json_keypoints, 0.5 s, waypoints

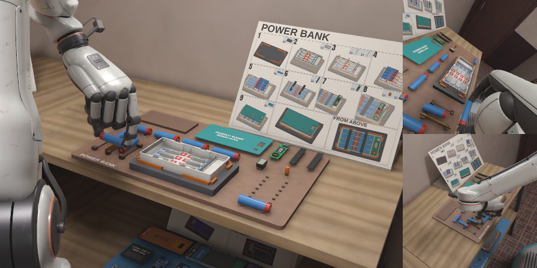R 518 116 79, 0 0 -100, -24 -97 0, 38, tips 21 26 177, 21 108 178, 9 63 90, -14 59 80, -31 59 72. Camera -298 -366 527, 86 29 -43, 34 -94 4
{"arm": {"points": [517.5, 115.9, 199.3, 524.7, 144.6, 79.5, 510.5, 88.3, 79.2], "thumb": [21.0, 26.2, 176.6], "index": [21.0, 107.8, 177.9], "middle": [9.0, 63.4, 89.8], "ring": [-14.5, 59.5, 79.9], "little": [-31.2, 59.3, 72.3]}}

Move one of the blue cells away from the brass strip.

{"arm": {"points": [512.8, -9.6, 204.9, 517.4, 11.7, 84.9, 508.0, -30.6, 84.9], "thumb": [21.3, 35.3, 175.6], "index": [21.8, 99.0, 177.0], "middle": [9.0, 64.2, 88.8], "ring": [-14.6, 60.7, 79.4], "little": [-30.5, 59.0, 72.5]}}
